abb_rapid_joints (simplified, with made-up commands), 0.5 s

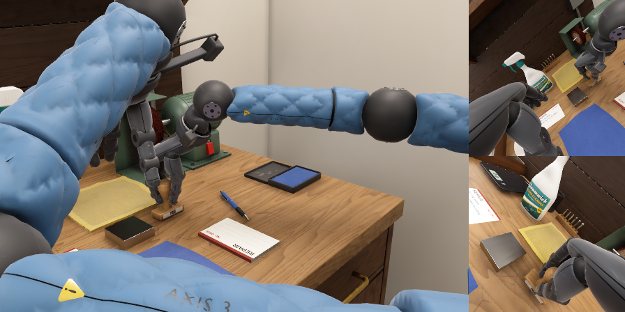R joints 99 1 -81 43 -113 61 -155, 750 3 42, 0 0 -100, 94 34 0, 9, tips 17 31 124, 24 56 126, 6 56 126, -13 52 121. L joints 107 38 -67 102 67 -98 57, 596 178 201, 0 0 -100, -100 0 0, 96, tips 17 13 122, 29 -106 123, 6 -107 125, -18 -107 121. Torso joints 242. Camera 108 479 424, 65 -68 -36, -73 -69 -2
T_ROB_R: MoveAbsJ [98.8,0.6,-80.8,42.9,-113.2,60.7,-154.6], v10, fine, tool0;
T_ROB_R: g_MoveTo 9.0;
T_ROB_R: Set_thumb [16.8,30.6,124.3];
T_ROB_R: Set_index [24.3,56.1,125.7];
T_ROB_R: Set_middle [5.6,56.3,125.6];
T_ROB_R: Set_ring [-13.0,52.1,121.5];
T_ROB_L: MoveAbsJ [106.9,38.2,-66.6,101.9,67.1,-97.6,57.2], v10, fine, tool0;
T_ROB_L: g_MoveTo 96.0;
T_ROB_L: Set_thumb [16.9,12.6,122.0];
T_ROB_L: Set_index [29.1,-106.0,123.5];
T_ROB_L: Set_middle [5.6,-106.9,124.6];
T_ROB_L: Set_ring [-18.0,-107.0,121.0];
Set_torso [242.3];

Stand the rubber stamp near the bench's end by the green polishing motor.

T_ROB_R: MoveAbsJ [100.2,1.8,-80.4,45.1,-112.6,62.5,-154.0], v40, fine, tool0;
T_ROB_R: g_MoveTo 0.0;
T_ROB_R: Set_thumb [18.8,46.6,119.3];
T_ROB_R: Set_index [23.3,47.1,122.0];
T_ROB_R: Set_middle [5.6,52.8,122.7];
T_ROB_R: Set_ring [-12.9,50.3,121.4];
